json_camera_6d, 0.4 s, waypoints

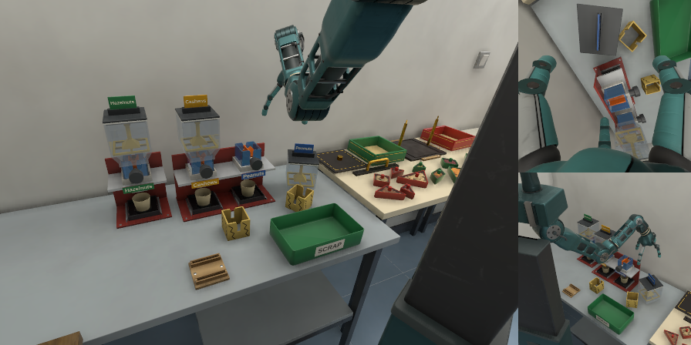R 103 -206 971, -5 87 48, -48 40 -78, 148, tips 0 -85 152, 73 42 152, -73 42 153. Base. Camera 611, 4 -87 -49
{"arm": {"position": [0.103, -0.206, 0.971], "rotation": [0.874, 0.271, -0.403, -0.483, 0.405, -0.776], "gripper": 0.148, "thumb": [0.000, -0.085, 0.152], "index": [0.073, 0.042, 0.152], "middle": [-0.073, 0.042, 0.153]}, "base": [0.000, 0.000, 0.000]}

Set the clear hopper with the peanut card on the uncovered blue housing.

{"arm": {"position": [0.168, -0.116, 1.040], "rotation": [0.831, 0.309, -0.463, -0.555, 0.390, -0.735], "gripper": 0.148, "thumb": [0.000, -0.084, 0.153], "index": [0.073, 0.042, 0.153], "middle": [-0.073, 0.042, 0.153]}, "base": [0.000, 0.000, 0.000]}
